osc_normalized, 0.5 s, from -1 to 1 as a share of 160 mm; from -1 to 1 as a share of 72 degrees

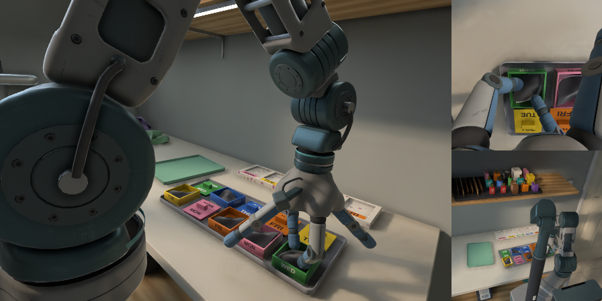R 454 -219 814, 0 0 -100, 68 74 -1, 27, tips 0 -22 157, 128 0 135, 0 24 157, -127 0 135. Base. Camera 94 -367 1102, 69 66 -28, 70 -71 5

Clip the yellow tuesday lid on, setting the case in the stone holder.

[0.309, -0.002, 0.189, 0.000, -0.002, -0.320, 0.66, 0.000, -0.006, 0.006, 0.000, 0.000, 0.000, 0.000, 0.007, 0.006, 0.000, 0.000, 0.000, 0.000, 0.000, 0.000]
